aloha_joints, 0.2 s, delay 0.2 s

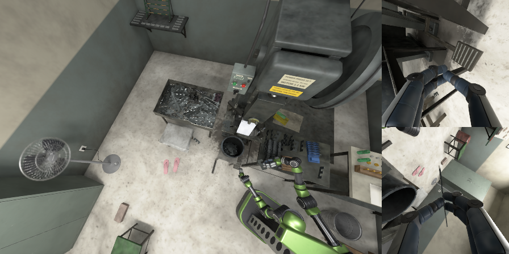R joints -52 67 48 34 -89 -104, 377 470 842, -75 58 -32, -56 -30 77, 0, tips 0 -9 144, 12 3 146, -12 3 145. L joints 65 -17 102 4 -80 -32, 288 522 330, 61 39 -69, -58 -38 -72, 0, tips 0 4 144, 12 -4 146, -12 -4 146. Torso joints 230. Base. Camera -38 898 2167, 21 27 -94, 61 -79 -9
[1.136, -0.295, 1.782, 0.067, -1.399, -0.567, 0.00, 0.000, 0.004, 0.144, 0.012, -0.004, 0.146, -0.012, -0.004, 0.146, -0.905, 1.166, 0.841, 0.595, -1.550, -1.824, 0.00, 0.000, -0.009, 0.144, 0.012, 0.003, 0.146, -0.012, 0.003, 0.145, 0.230, 0.000, 0.000, 0.000]

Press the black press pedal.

[1.037, -0.102, 1.299, 0.004, -1.209, -0.427, 0.00, 0.000, 0.003, 0.143, 0.012, -0.004, 0.146, -0.012, -0.003, 0.146, -0.905, 1.166, 0.842, 0.596, -1.551, -1.824, 0.00, 0.000, 0.014, 0.132, 0.012, -0.019, 0.133, -0.012, -0.019, 0.132, 0.230, 0.000, 0.000, 0.000]
